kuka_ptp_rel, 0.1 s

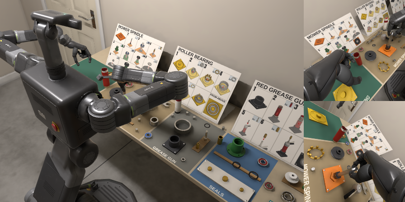R joints 90 18 -101 121 -140 66 -109, 375 78 153, 16 1 -99, 71 69 12, 4, tips 17 33 124, 17 59 125, 6 45 63, -10 43 55, -22 41 50. L joints 58 101 -64 115 119 -48 -10, 344 383 205, -12 -32 -94, -94 34 0, 35, tips 15 -12 124, 15 -81 126, 6 -44 75, -10 -40 67, -22 -39 60. Torso joints 361. Base. Camera -384 -811 1054, 56 51 -65, 67 -74 0

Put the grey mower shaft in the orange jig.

R: PTP_REL {A1 -0.14, A2 -0.16, A3 -0.08, A4 0.00, A5 -0.22, A6 0.11, A7 0.18}
R: GRIP(0.0)
L: GRIP(34.7)
